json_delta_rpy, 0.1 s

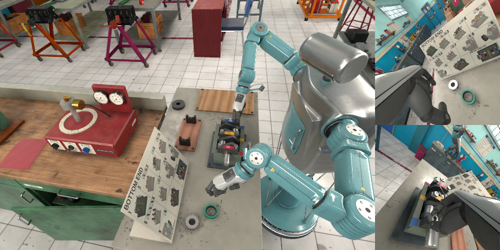R 400 -66 150, 0 0 -100, 48 88 0, 10, tips 16 34 124, 24 61 126, 6 59 126. L 508 385 202, 0 0 -100, -95 -31 0, 31, tips 16 -15 108, 16 -79 109, 6 -44 74. Base. Camera 561 781 938, 9 -71 -70, -100 -6 -7

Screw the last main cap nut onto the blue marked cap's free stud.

{"right": {"position": {"x": 0.6, "y": 1.2, "z": 0.0}, "grip": 0.09, "thumb": {"thumb_x": -0.5, "thumb_y": -3.2, "thumb_z": 0.6}, "index": {"index_x": 0.5, "index_y": 2.5, "index_z": 0.5}, "middle": {"middle_x": 0.0, "middle_y": 1.5, "middle_z": 0.5}}, "left": {"grip": 0.32}}
